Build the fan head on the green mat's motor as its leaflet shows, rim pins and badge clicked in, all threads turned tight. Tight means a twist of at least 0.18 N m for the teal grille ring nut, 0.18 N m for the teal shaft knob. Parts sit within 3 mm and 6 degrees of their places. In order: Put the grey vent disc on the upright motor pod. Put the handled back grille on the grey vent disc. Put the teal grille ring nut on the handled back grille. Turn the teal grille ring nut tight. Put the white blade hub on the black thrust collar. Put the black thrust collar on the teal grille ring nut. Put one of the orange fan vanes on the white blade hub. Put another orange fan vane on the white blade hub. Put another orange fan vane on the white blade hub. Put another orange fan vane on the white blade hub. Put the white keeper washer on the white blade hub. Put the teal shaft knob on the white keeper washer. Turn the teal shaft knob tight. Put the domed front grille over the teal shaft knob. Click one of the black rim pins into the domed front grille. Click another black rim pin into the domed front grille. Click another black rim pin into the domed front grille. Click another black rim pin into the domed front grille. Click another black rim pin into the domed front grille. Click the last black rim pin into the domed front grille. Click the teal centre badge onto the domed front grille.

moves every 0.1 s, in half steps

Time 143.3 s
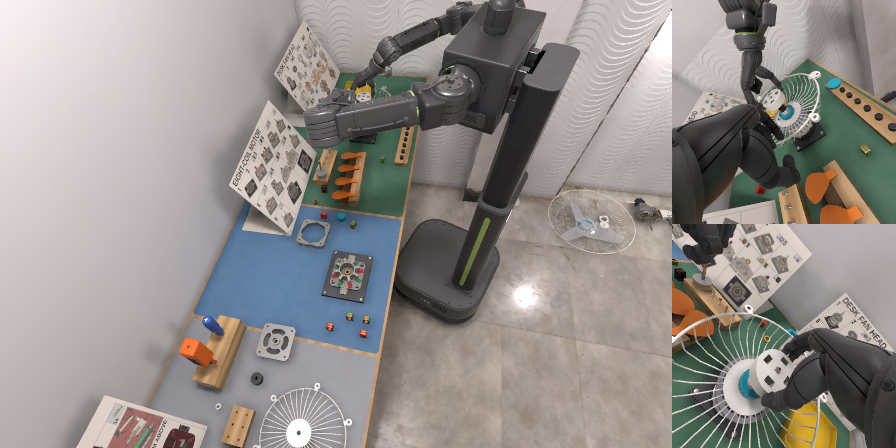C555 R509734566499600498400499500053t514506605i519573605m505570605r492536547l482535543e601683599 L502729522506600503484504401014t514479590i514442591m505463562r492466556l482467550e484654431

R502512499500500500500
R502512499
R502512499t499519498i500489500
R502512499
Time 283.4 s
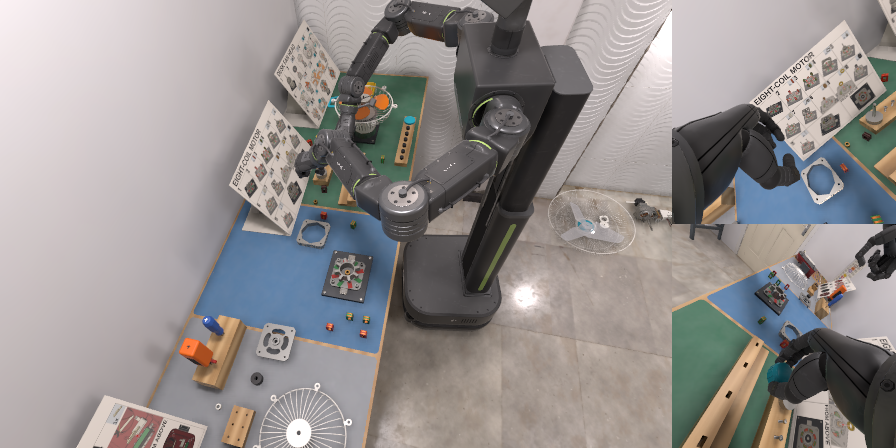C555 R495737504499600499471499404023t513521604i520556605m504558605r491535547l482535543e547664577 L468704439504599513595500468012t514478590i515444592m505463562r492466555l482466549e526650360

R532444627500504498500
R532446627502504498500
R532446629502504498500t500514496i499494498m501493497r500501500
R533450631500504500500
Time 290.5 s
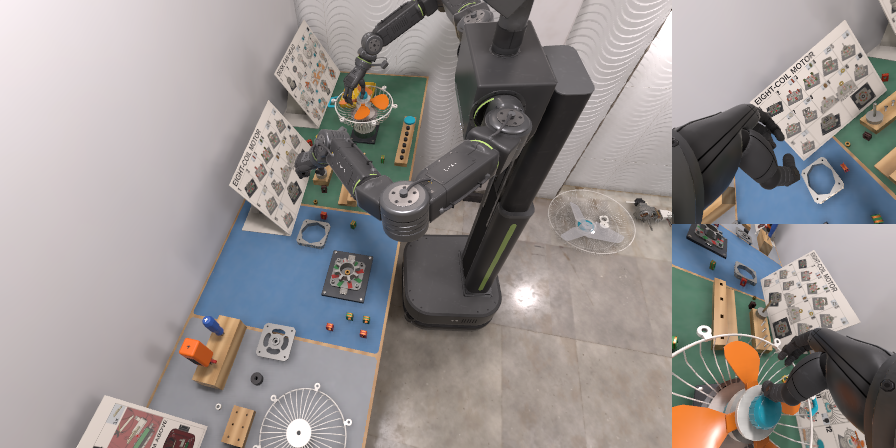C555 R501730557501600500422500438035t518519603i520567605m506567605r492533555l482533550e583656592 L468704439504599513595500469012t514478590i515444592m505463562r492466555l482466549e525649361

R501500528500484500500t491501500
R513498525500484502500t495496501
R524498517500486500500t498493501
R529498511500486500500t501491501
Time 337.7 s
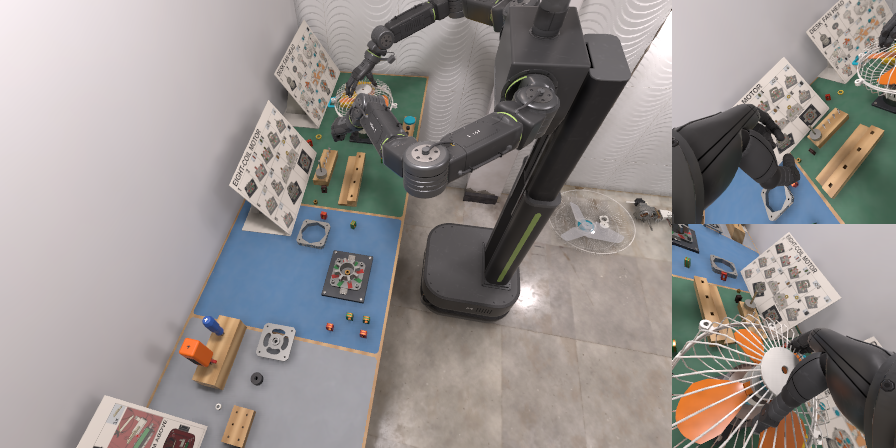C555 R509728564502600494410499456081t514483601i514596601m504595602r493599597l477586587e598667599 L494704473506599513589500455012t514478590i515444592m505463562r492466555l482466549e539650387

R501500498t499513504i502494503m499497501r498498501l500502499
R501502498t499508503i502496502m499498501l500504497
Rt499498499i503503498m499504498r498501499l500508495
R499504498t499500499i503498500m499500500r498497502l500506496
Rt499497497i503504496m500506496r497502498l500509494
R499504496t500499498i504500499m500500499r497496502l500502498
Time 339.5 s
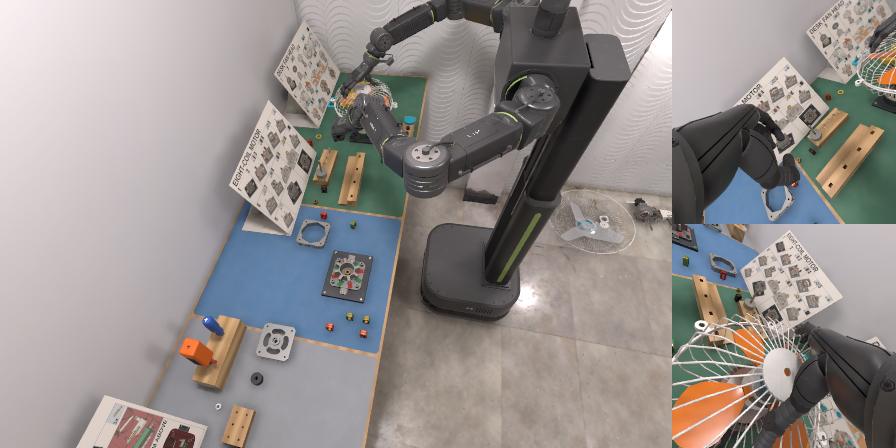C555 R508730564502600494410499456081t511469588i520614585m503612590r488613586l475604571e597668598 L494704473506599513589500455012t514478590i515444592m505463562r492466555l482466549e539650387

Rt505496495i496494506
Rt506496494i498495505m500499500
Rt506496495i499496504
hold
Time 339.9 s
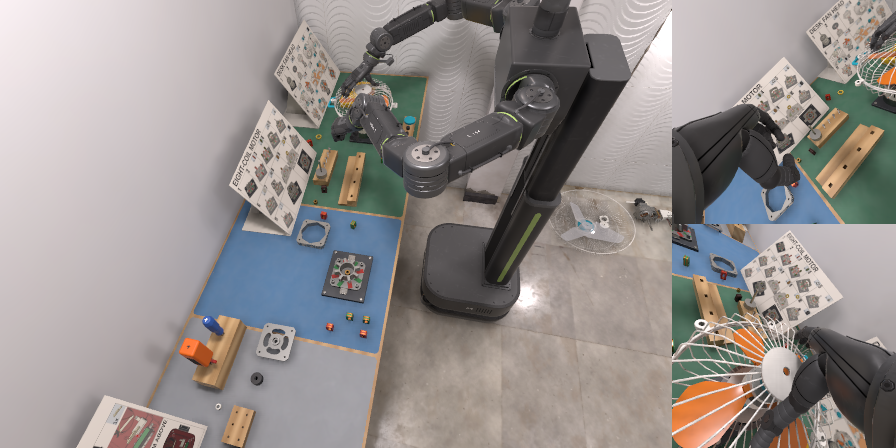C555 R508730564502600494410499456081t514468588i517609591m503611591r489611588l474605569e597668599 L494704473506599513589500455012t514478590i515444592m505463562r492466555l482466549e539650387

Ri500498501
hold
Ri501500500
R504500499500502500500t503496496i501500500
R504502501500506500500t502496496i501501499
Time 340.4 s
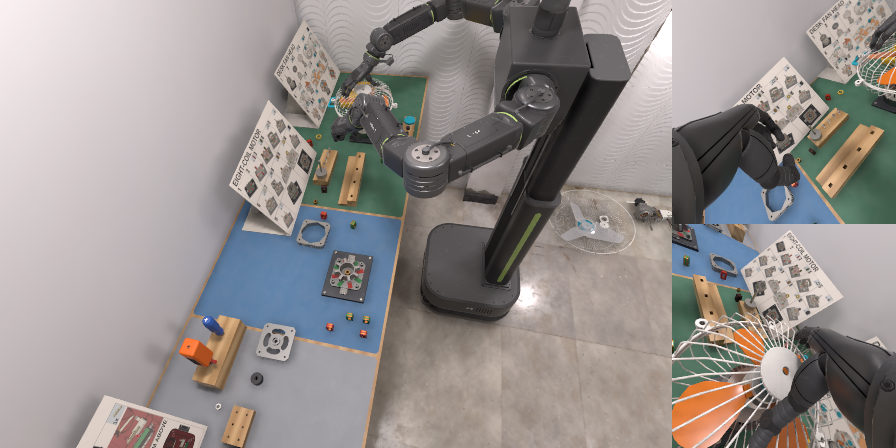C555 R508730564502600494410499456081t515468588i517608591m503611590r489611588l474605569e597668599 L494704473506599513589500455012t514478590i515444592m505463562r492466555l482466549e539650387

Rm500500501
Ri501501499
Rt501496496i501501499
Rt499496497
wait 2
R502492499t499497497
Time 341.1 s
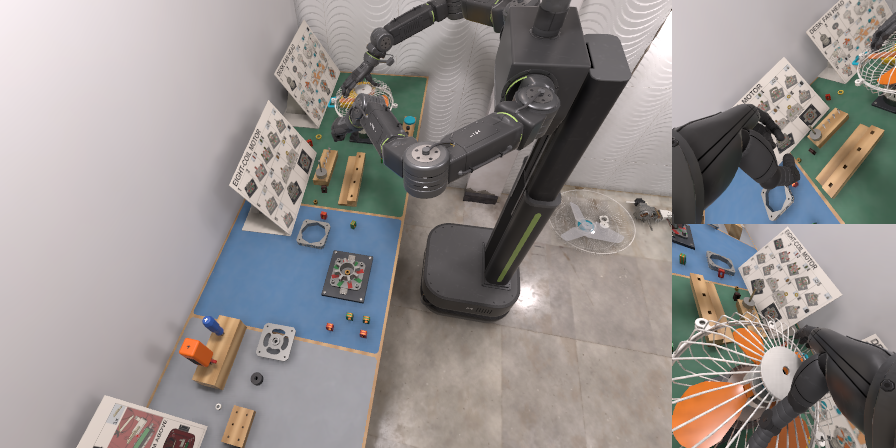C555 R508730564503600494409500458081t515468588i517610590m504611591r489611588l474605569e597668599 L494704473506599513589500455012t514478590i515444592m505463562r492466555l482466549e539650387

R502480499t499497497i501501500
R502462499t498497497m499500499
R502446499t499497497
R501442498t498499500
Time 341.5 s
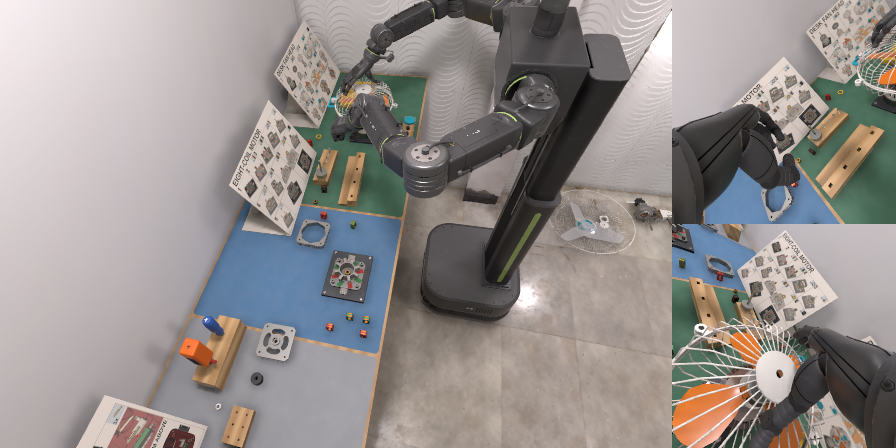C555 R508725564502600494409500458081t514469588i518611590m503611591r489611588l474605569e598666599 L494704473506599513589500455012t514478590i515444592m505463562r492466555l482466549e539650387

R501446498t499500501i499500500
R501464498m501500500
hold
hold
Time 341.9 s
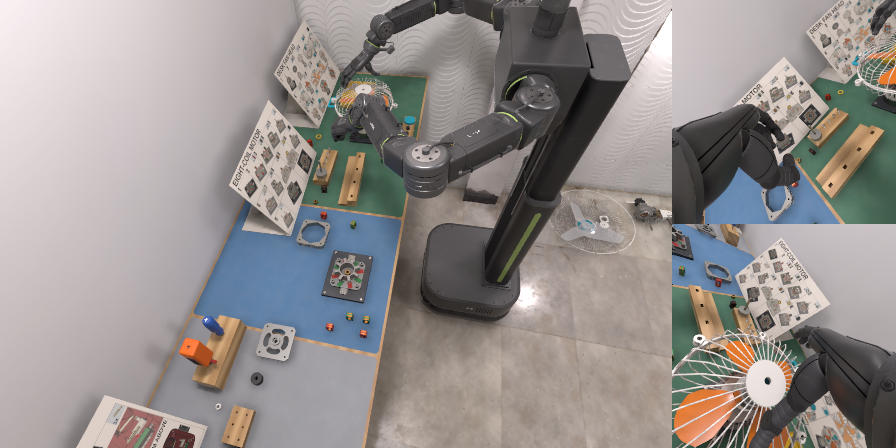C555 R508718564502600494409499459081t513468589i517611590m503611590r489611588l474605569e598664600 L494704473506599513589500455012t514478590i515444592m505463562r492466555l482466549e539650387

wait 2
Rt500501501i500499501
Rt500504504i501494505m500497503r500493504l500499502
Rt501511510i502491509m501490509r500461509l501484514
Rt502516512i502485512m501485512r501430491l505448516
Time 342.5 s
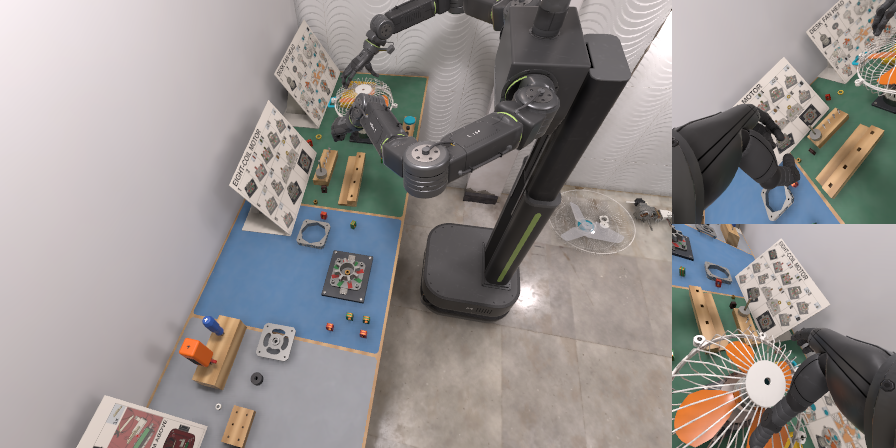C555 R508718564502600494409499458081t513475595i519605596m504606596r489589596l475597578e598664600 L494704473506599513589500455012t514478590i515444592m505463562r492466555l482466549e539650387

Rt502516510i502483510m501483511r502433471l508431493
Rt500512506m501487507r503460462l506445468
Rt498507502l504475467
Rl501495483
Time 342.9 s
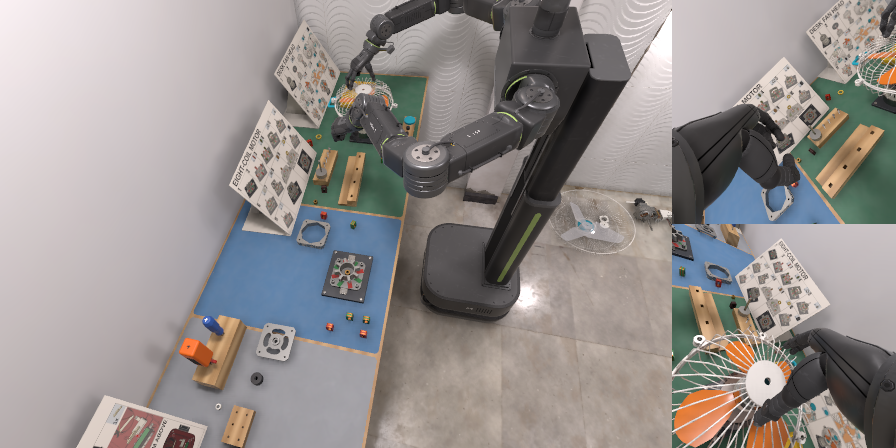C555 R508718564502600494409499458081t513489603i520590604m505590605r492534560l482533555e598664600 L494704473506599513589500455012t514478590i515444592m505463562r492466555l482466549e539650387

Rt499501500r500499495l501500494
Rl500500496
Rl500500498
Rr500500499l500500499
R508496498t500509501i500492501m500496500
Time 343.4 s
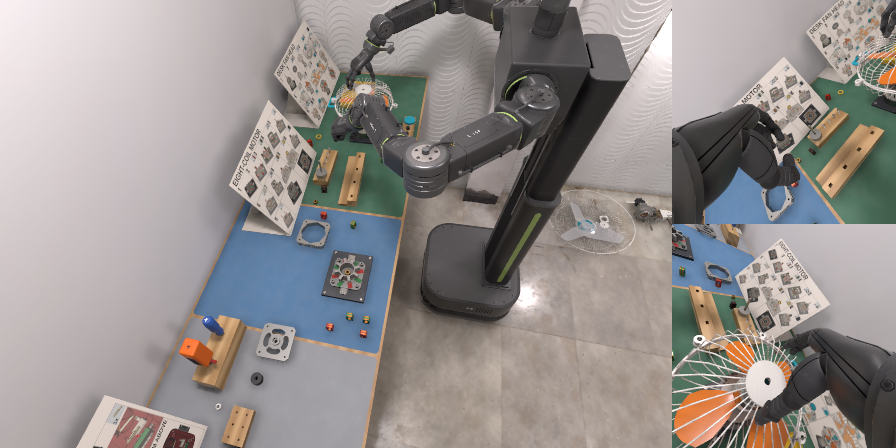C555 R508718564502600494409499458081t513490603i520590604m505590605r492533556l482533551e598664600 L494704473506599513589500455012t514478590i515444592m505463562r492466555l482466549e539650387

R524492496t500514501i500487501m500490500
R546484494t500516501i500484501m500487500
R578472492t500514500i500487500m500487500
R606466486502500501500t500514500i500487500m500488500
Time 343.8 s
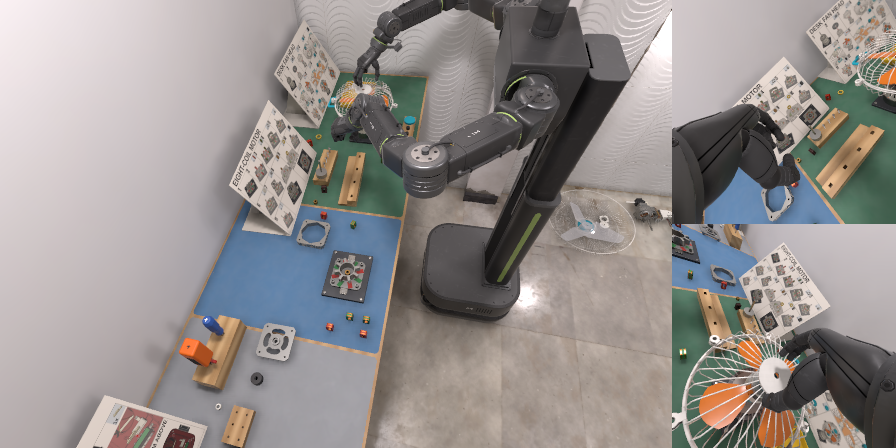C555 R517715563502600494409499459053t513508604i520572605m505576605r492533556l482533551e604663602 L494704473506599513589500455012t514478590i515444592m505463562r492466555l482466549e539650387

R625466479t500513500i500487500m500488500
R631478469504498501500t500506500i500489500m500488500
R627500458504498501500t500504500i500495500m500488500
R619530448507498502500t500502500i500497500m500495500
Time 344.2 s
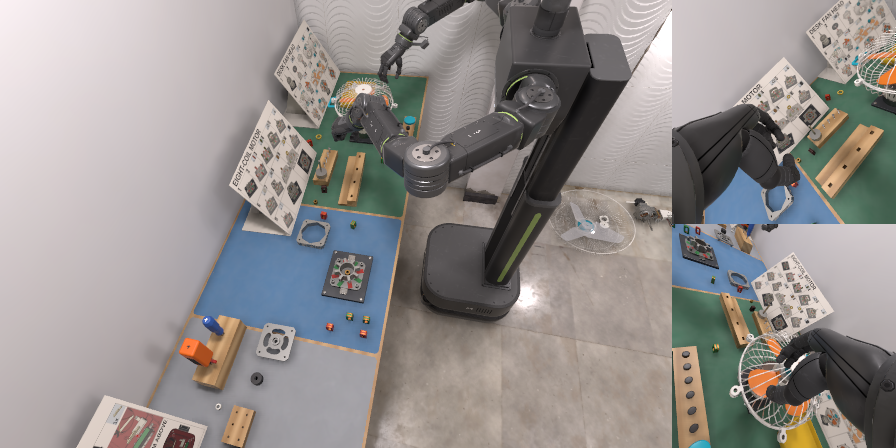C555 R538713558500600497409499458031t513517604i520560605m505561605r492533556l482533551e621658606 L494704473506599513589500455012t514478590i515444592m505463562r492466555l482466549e539650387

R602564446507498504500t500503500m500496500
R585590453507498504500t500501500i500501500m500501500
R570610467507498504500t500503500i499498500m500497500r500500499l500500499
R557622481507498502500t500501500i500499500m500499500
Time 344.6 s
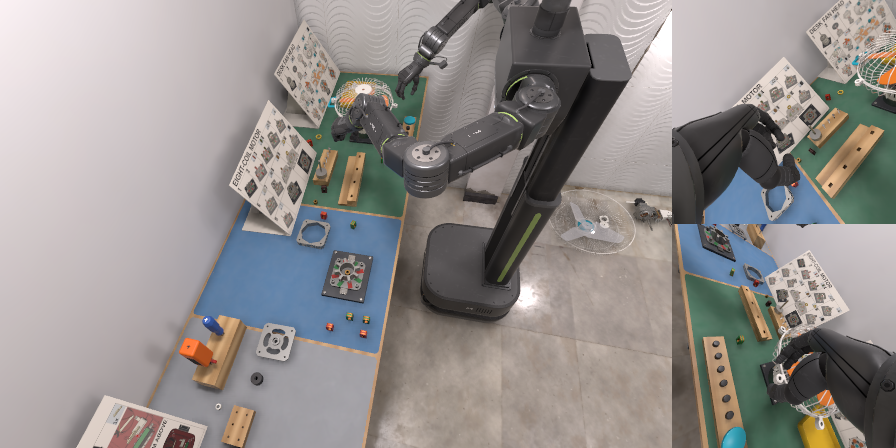C555 R552728551497600502409498458028t513519604i520559605m505559605r492533555l482533550e628660606 L494704473506599513589500455012t514478590i515444592m505463562r492466555l482466549e539650387

R547630492505498505500t500503500i500498500m500498500e490538494
R537632498507498504500t500507498i500496499m500497499r500500498l500500498e481546493
R525622502510498508500t500501500i500501500m500500501r500500501l501500500e477550490
R513604503515498509500t500499500i500501500m500501500l500500501e476554488
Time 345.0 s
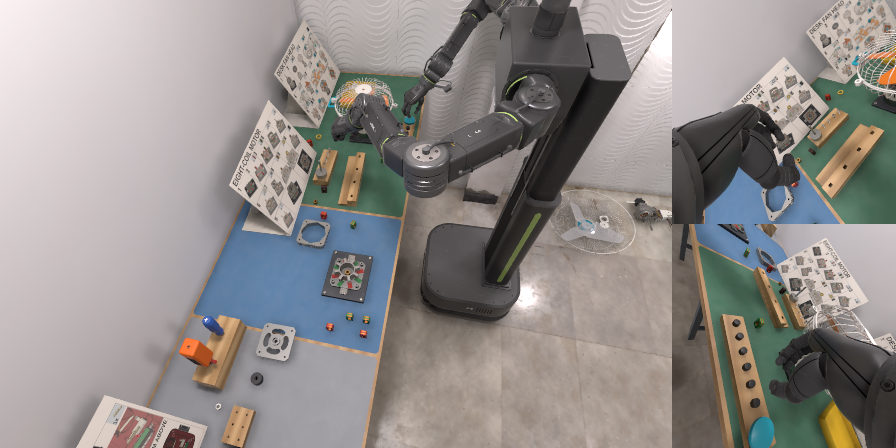C555 R557750552494600507410497457022t513523604i520557605m505558605r492533555l482533549e626667605 L494704473506599513589500455012t514478590i515444592m505463562r492466555l482466549e539650387

R494572502517496510500
R482548501518496512500
R479544499515498510500
R484552500
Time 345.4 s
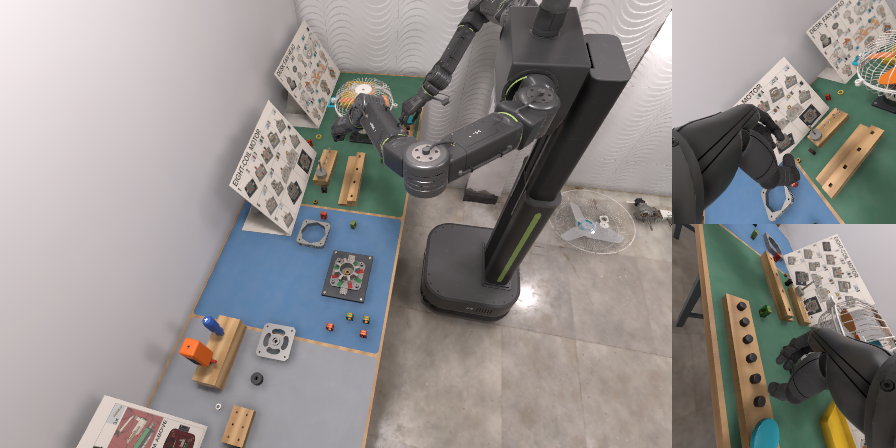C555 R554759552488598515411496455025t513521604i520558605m505559605r492533556l482533550e622675603 L494704473506599513589500455012t514478590i515444592m505463562r492466555l482466549e539650387

R491556498505500505500
R498550499
R499532498
R502514499
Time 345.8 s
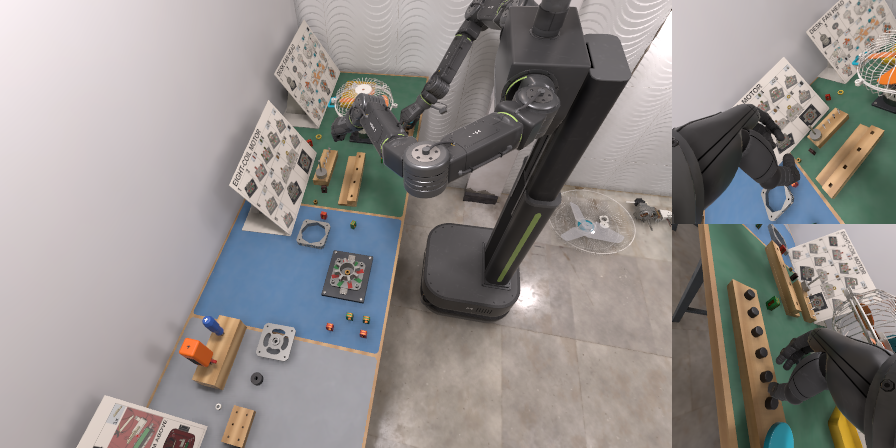C555 R553768552487598517411496455025t513521604i520558605m505559605r492533556l482533550e620681601 L494704473506599513589500455012t514478590i515444592m505463562r492466555l482466549e539650387

hold
hold
R502500499
R502506499
R502514499
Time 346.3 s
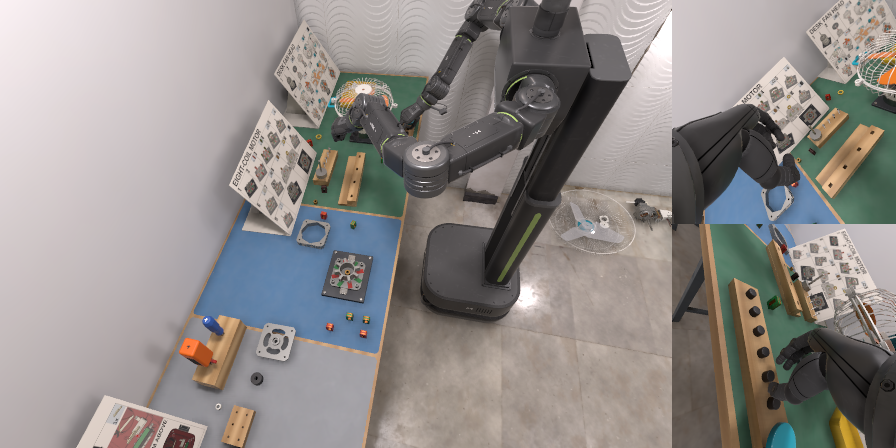C555 R553769552486598517411495455025t513521604i520558605m505559605r492533556l482533550e620682600 L494704473506599513589500455012t514478590i515444592m505463562r492466555l482466549e539650387

R502518499
R502520499
R502516499
R502514499
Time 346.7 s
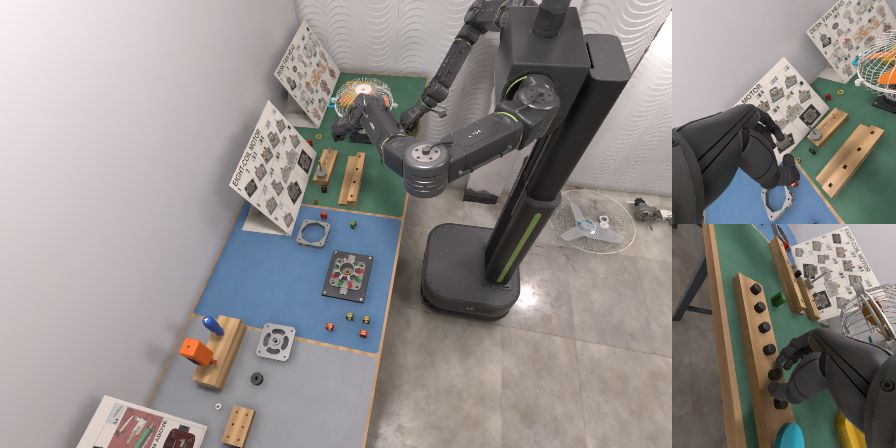C555 R553772552486598517411495455025t513521604i520558605m505559605r492533556l482533550e620684599 L494704473506599513589500455012t514478590i515444592m505463562r492466555l482466549e539650387

hold
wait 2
Rt500504500i500496500m500496500
hold
Rm500496500
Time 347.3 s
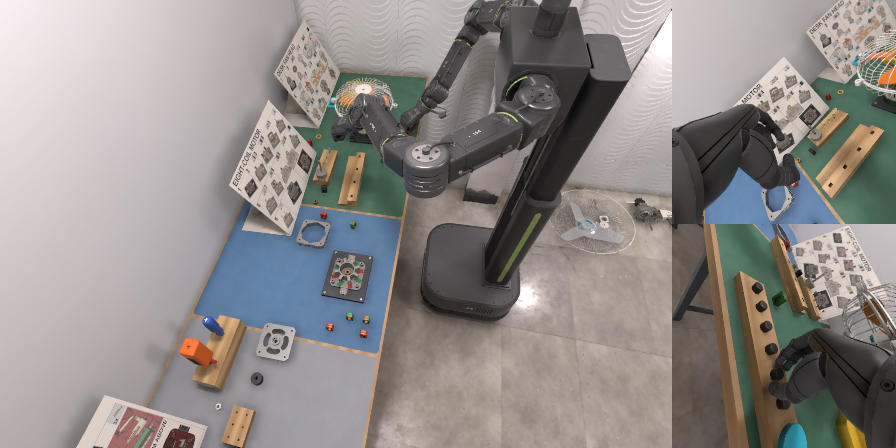C555 R553773552486598517411496455021t512523604i520556605m505556605r492533556l482533550e620684599 L494704473506599513589500455012t514478590i515444592m505463562r492466555l482466549e539650387

Rt500503500i500496500m500496500
Rt500503500i500496500m500496500
Ri500496500m500496500
Rt500503500i500495500m500495500
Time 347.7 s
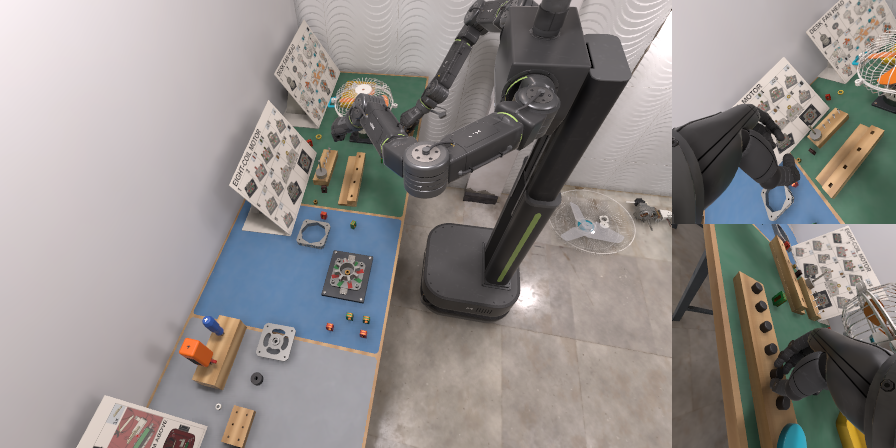C555 R553773552486598517411495455013t513526604i520552605m505551605r492533556l482533550e620684599 L494704473506599513589500455012t514478590i515444592m505463562r492466555l482466549e539650387

Rt500503500i500495500m500495500
Rt500503500i500495500m500495500
R502502499t500502499i499498499m500499499
Rt501508498i499496498m500497498r500501498l501500498
Rt501514495i498493497m500495497r500500497
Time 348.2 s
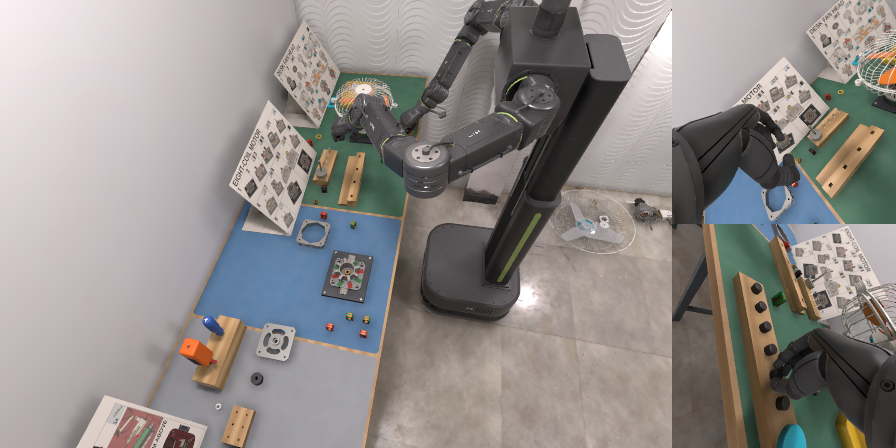C555 R553773552486598517411495455010t513527604i520551606m505549605r492534556l482533550e620684599 L494704473506599513589500455012t514478590i515444592m505463562r492466555l482466549e539650387

Rt501514495
Ri499492498m499493497r500500498l501500498
Rr500500498
Rt501512496r500500498l500500498
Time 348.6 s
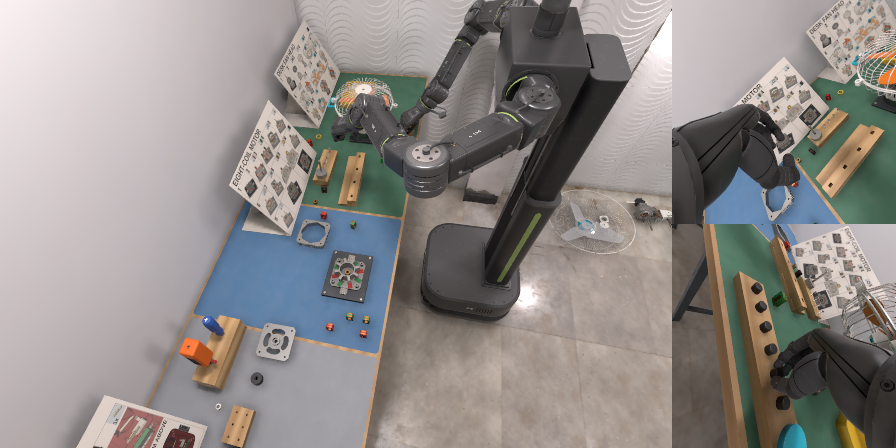C555 R553773552486598517411495455008t513529604i520550606m505549605r492534552l483533548e620684599 L494704473506599513589500455012t514478590i515444592m505463562r492466555l482466549e539650387

Ri499492497r500500498l500500498
hold
R502500499r500500498l500500498
R502492499
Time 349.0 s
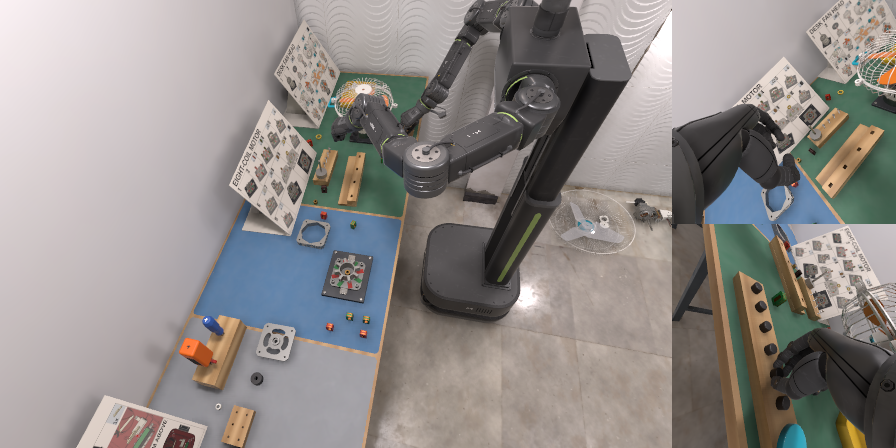C555 R553773552486598517411495455008t513529604i520550605m504548605r492533550l482533546e620684599 L494704473506599513589500455012t514478590i515444592m505463562r492466555l482466549e539650387

R502480499r500500498l500501498
R502464499t501508497i498495498m500496498
R501450498r500501498
R499430490l500501499
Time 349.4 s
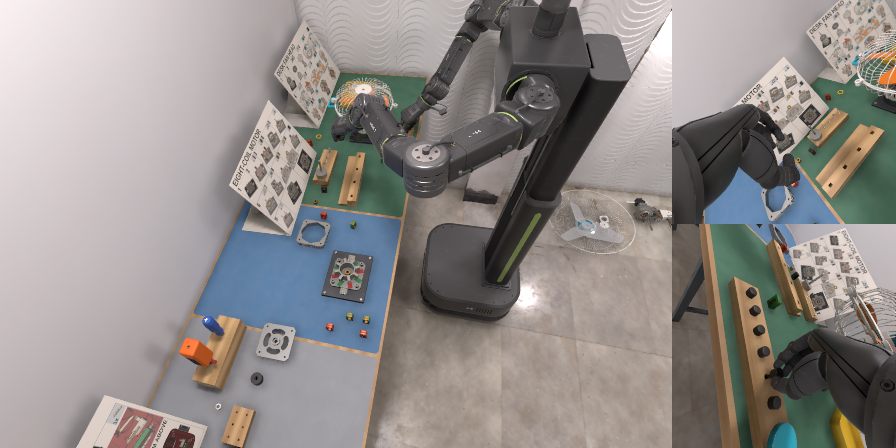C555 R553768552486598517411495455008t513528604i520550605m504548605r492534548l482534544e620681600 L494704473506599513589500455012t514478590i515444592m505463562r492466555l482466549e539650387

R495414481
R484406457
R471408431500498500500t501511497i499494498r499501500e461488500
R464412410t501513496i499493498m500495498l500501500e437504490
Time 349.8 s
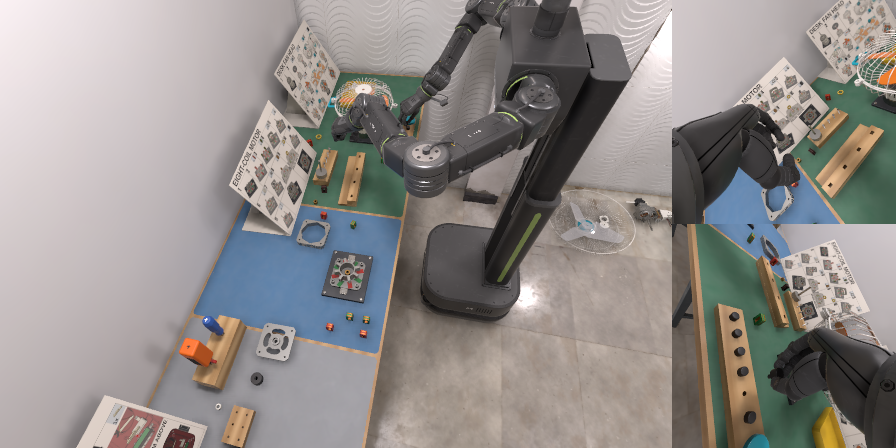C555 R551753546486598517411495455008t513528604i519550605m504548605r492534547l482535543e619677602 L494704473506599513589500455012t514478590i515444592m505463562r492466555l482466549e539650387

R459414401t500511497m500496498
R460416397499498498500t500509498i499494499m501497499r500501499
R458416397i499494498
R454418405498496499500r500501499
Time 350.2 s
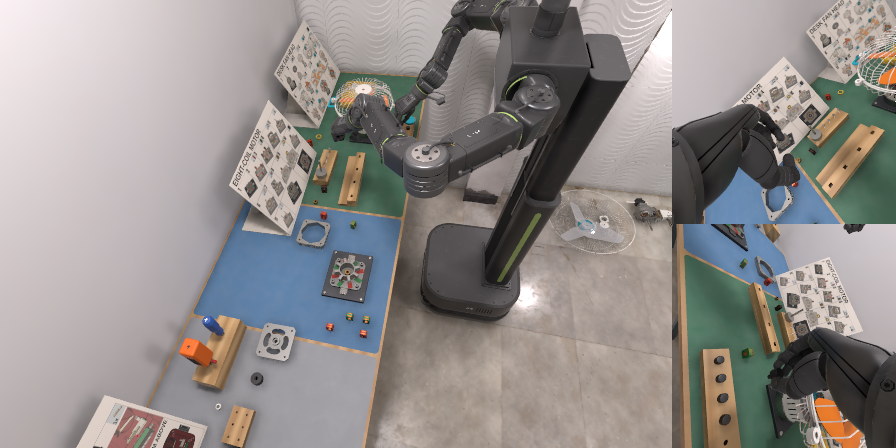C555 R543739529487598517411496454009t512528604i520550606m505548605r492536547l482535543e605680598 L494704473506599513589500455012t514478590i515444592m505463562r492466555l482466549e539650387

R447420419t501510497m500496498
R437430450e421484469
R429446488e443470482
R420464534
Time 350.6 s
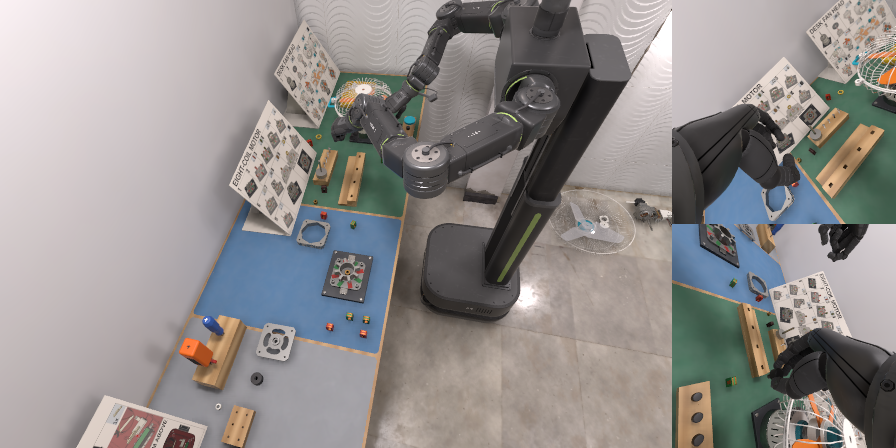C555 R534728519487598516412496453009t512528604i520550605m506548605r491536547l482536543e591678592 L494704473506599513589500455012t514478590i515444592m505463562r492466555l482466549e539650387

R420482567
R429504577
R445524566t502512496m499495498
R466538544501498502500t502513496i499494498
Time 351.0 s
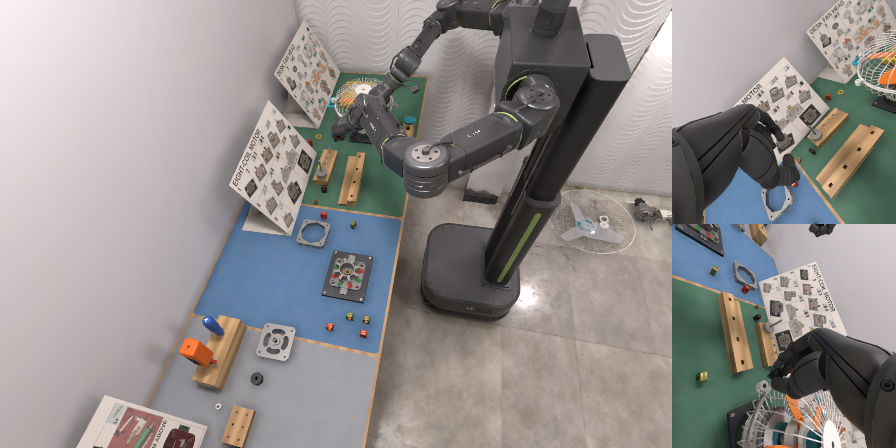C555 R520727530487598516412496453008t512528604i520550605m505548605r491536547l482536543e591674594 L494704473506599513589500455012t514478590i515444592m505463562r492466555l482466549e539650387

R483542523t502514495i499493497m499494497
R496530509
Rt502511496i499494498m500495498
Rt502508498i499495499m500496499
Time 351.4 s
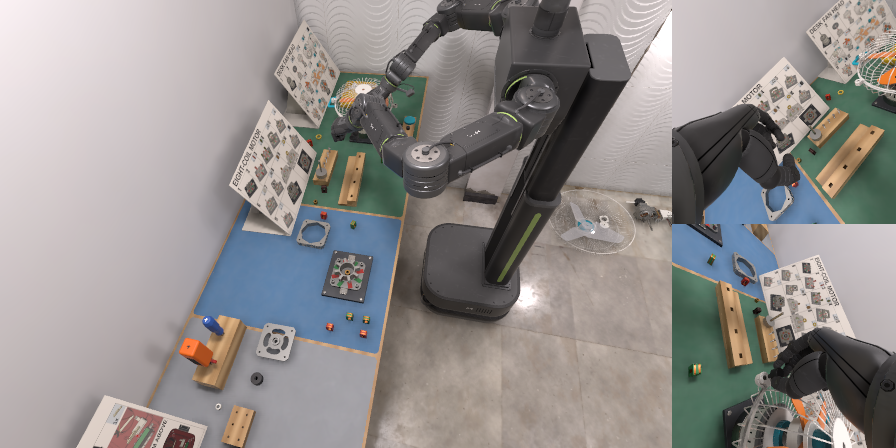C555 R518732533487598516412496452008t512529604i520550605m505548605r491536547l482536543e592676594 L494704473506599513589500455012t514478590i515444592m505463562r492466555l482466549e539650387

hold
Rm500496498
Rt501509497
R502500499498500501500
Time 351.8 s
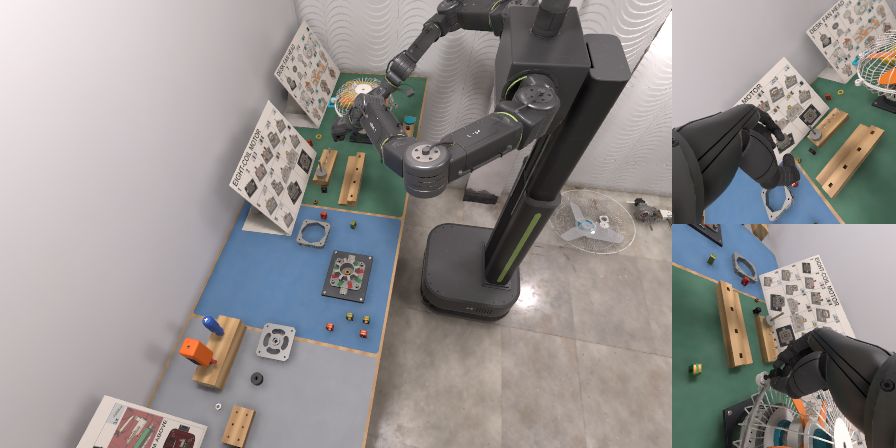C555 R518732533487598516412496452008t513528604i520550606m505548605r491536547l482536543e592676594 L494704473506599513589500455012t514478590i515444592m505463562r492466555l482466549e539650387

R504502501496500501500
R504504501
R504506501496500501500
R504508501
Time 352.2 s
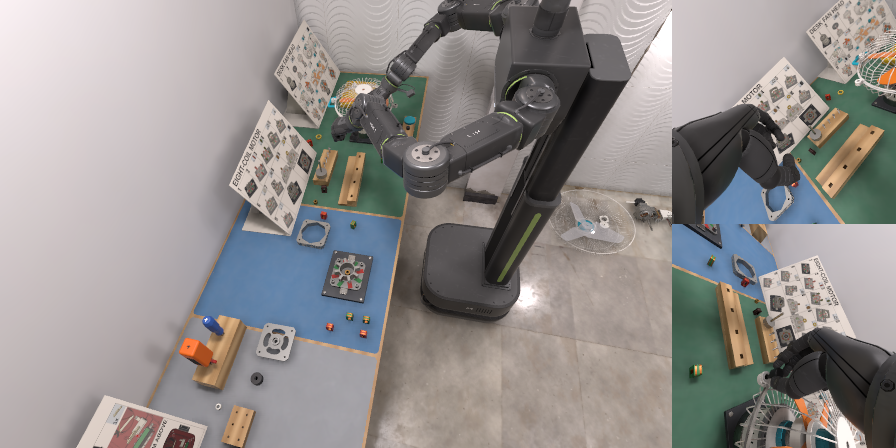C555 R518733533486598514412495452008t513528604i520550606m505548605r491536547l482536543e593676594 L494704473506599513589500455012t514478590i515444592m505463562r492466555l482466549e539650387

R502508499
R502506499
Rt500509498i499494498
hold
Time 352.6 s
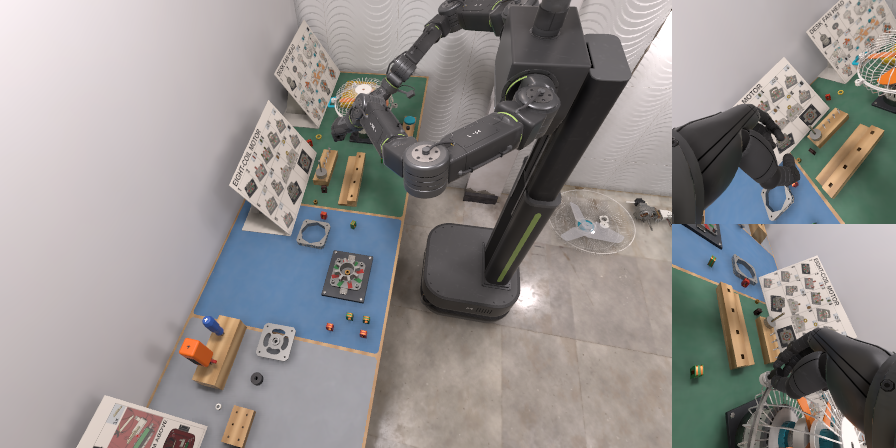C555 R518734533486598513412494452006t513530604i520550606m505547604r491536547l482536543e594677594 L494704473506599513589500455012t514478590i515444592m505463562r492466555l482466549e539650387

Rt500511497i498493498m500496499
Rt501513495i498492497m500495498
Rt502514495m500494498
hold
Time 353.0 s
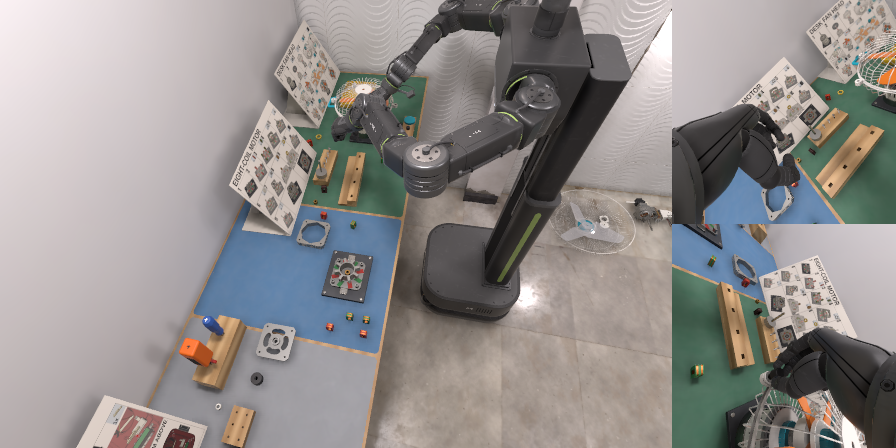C555 R518734533486598513412494452007t512529604i520550605m505548605r491536547l482536543e594677594 L494704473506599513589500455012t514478590i515444592m505463562r492466555l482466549e539650387

R502502501
R503504503m500494497
R503506503
R502510501
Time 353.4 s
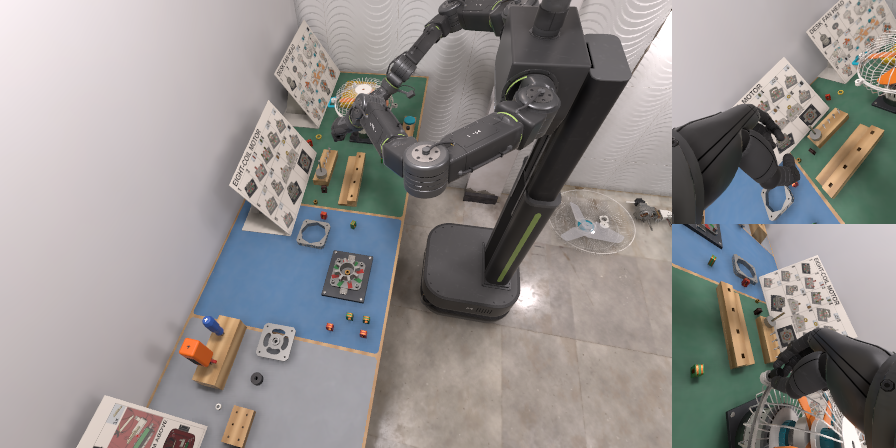C555 R518734534486598513412494452007t512529604i520550605m505548605r491536547l482536543e594677594 L494704473506599513589500455012t514478590i515444592m505463562r492466555l482466549e539650387

R502512501
R502514501
R502514501
R502516501
